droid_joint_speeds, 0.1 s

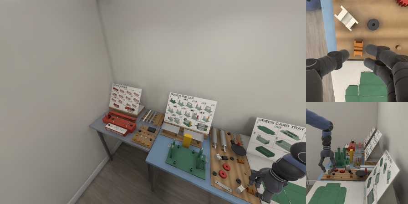R joints 98 65 -123 120 -66 -10 144, 575 -426 72, 0 0 -100, 100 -4 0, 29, tips 0 -27 176, 15 25 178, -15 25 178. Torso joints 790. Base. Camera 136 29 825, 75 35 -56, 42 -91 -1

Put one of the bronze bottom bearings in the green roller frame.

[-0.19, -0.05, -0.01, -0.10, 0.15, -0.11, -0.07, 0.80, 0.000, 0.000, 0.000, 0.000, 0.000, 0.000, 0.000, 0.000, 0.000, 0.004, 0.000, 0.000, 0.00]
